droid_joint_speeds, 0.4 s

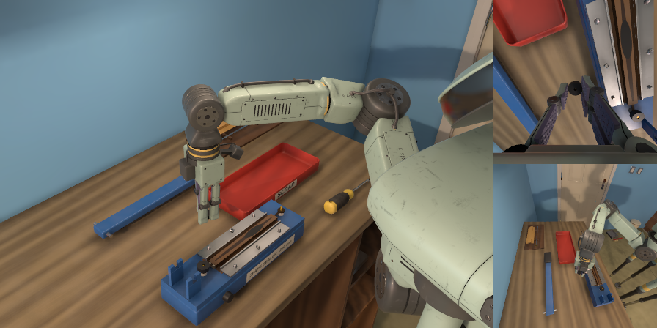R joints 37 110 -79 110 113 -93 -12, 637 165 99, 0 -1 -100, -100 4 0, 23. Torso joints 605. Base. Camera -90 548 793, 68 -45 -57, -53 -85 4

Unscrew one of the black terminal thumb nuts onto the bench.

[-0.05, -0.13, -0.27, 0.09, -0.20, 0.22, 0.30, 0.83, 0.000, 0.000, 0.000, 0.000]
